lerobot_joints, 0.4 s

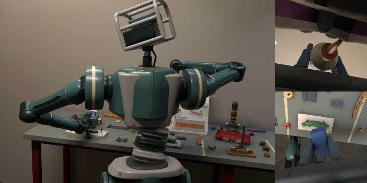R joints 114 63 -97 139 -72 91 -105, 292 -210 1027, 1 0 -100, 1 -100 0, 30. L joints 39 59 -82 109 -67 -41 -52, 522 198 891, 94 -35 -1, 35 94 -1, 39. Torso joints 383. Base. Camera -1063 243 1388, 96 -18 -21, -18 -98 5
{"right_j1.pos": 114.4, "right_j2.pos": 62.9, "right_j3.pos": -97.3, "right_j4.pos": 138.9, "right_j5.pos": -72.5, "right_j6.pos": 91.1, "right_j7.pos": -105.0, "right_grip.pos": 27, "left_j1.pos": 39.4, "left_j2.pos": 59.4, "left_j3.pos": -81.5, "left_j4.pos": 109.2, "left_j5.pos": -66.7, "left_j6.pos": -41.5, "left_j7.pos": -52.2, "left_grip.pos": 36, "t1.pos": 383.2, "forward.pos": 0.0, "left.pos": 0.0, "turn_left.pos": 0.0}

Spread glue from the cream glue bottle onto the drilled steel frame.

{"right_j1.pos": 114.4, "right_j2.pos": 62.9, "right_j3.pos": -97.3, "right_j4.pos": 138.9, "right_j5.pos": -72.4, "right_j6.pos": 91.1, "right_j7.pos": -105.0, "right_grip.pos": 19, "left_j1.pos": 39.6, "left_j2.pos": 62.1, "left_j3.pos": -80.3, "left_j4.pos": 106.0, "left_j5.pos": -71.6, "left_j6.pos": -38.3, "left_j7.pos": -44.5, "left_grip.pos": 30, "t1.pos": 383.2, "forward.pos": 0.0, "left.pos": 0.1, "turn_left.pos": 0.0}
